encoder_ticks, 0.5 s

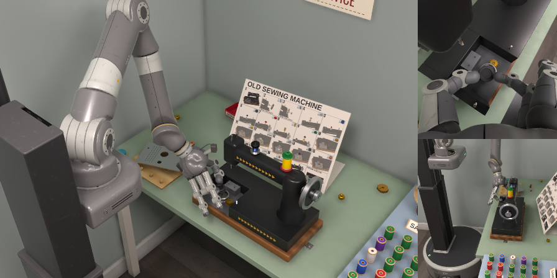R joints -29 57 -15 131 -122 33 -83, 476 -75 88, 31 -55 -78, -86 -50 2, 27, tips 0 -28 158, 30 111 168, 0 23 160, -30 110 169. Torso joints 862. Base. Camera -494 -939 1321, 57 54 -62, 67 -74 -2
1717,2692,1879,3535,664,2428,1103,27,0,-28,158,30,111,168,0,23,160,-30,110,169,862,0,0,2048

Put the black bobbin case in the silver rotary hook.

1730,2709,1881,3528,644,2435,1123,12,0,-25,157,30,110,168,0,20,159,-30,116,164,862,0,0,2048
